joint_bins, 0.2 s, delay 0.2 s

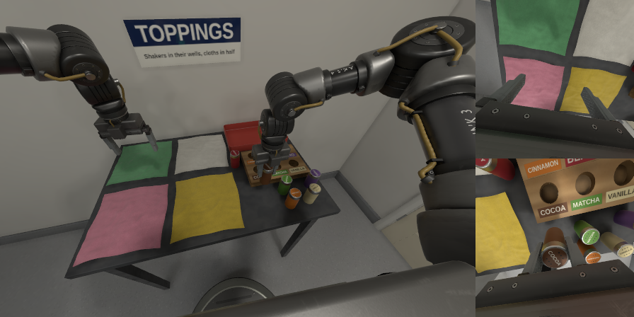R joints 113 23 -114 115 -69 14 -5, 473 -170 126, -1 0 -100, 8 -100 0, 41. L joints 122 26 -124 89 -72 29 149, 574 268 206, 0 0 -100, 0 -100 0, 110. Torso joints 672. Base. Head -9 46. Camera 130 -12 569, 69 -11 -72, -15 -99 0

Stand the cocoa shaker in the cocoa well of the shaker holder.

123 121 122 99 130 134 108 73 128 128 128 128 128 128 128 255 128 128 128 128 128 128
